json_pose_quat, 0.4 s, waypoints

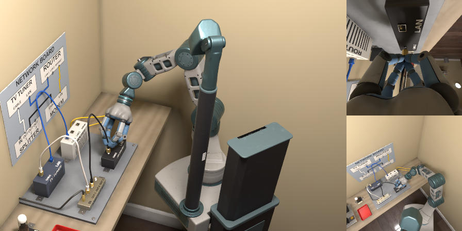R 326 294 112, -38 59 -71, -89 -2 46, 7, tips 0 -14 158, 14 0 157, 0 12 156, -13 0 156. Base. Camera -910 912 1312, 64 -47 -61, -55 -83 7
{"arm": {"position": [0.326, 0.294, 0.112], "rotation": [0.054, -0.606, 0.698, 0.378], "gripper": 0.007, "thumb": [0.000, -0.014, 0.158], "index": [0.014, 0.000, 0.157], "middle": [0.000, 0.012, 0.156], "ring": [-0.013, 0.000, 0.156]}, "base": [0.000, 0.000, 0.000]}

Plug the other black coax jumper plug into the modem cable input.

{"arm": {"gripper": 0.029, "thumb": [0.000, -0.023, 0.158], "index": [0.023, 0.000, 0.157], "middle": [0.000, 0.026, 0.157], "ring": [-0.027, 0.000, 0.157]}}
